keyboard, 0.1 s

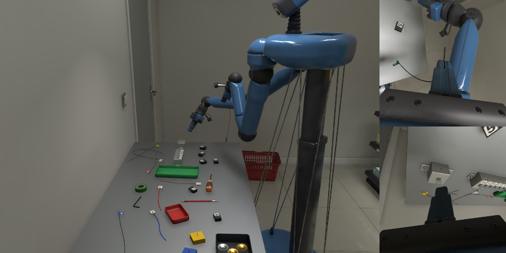R -12 740 2149, -52 81 -27, 46 1 -89, 0. L 204 504 2027, -22 71 66, 28 -61 74, 0. Base. Camera 853, -1 32 95, 100 2 0

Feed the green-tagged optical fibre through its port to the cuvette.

L> x1 B -12 9 2.3
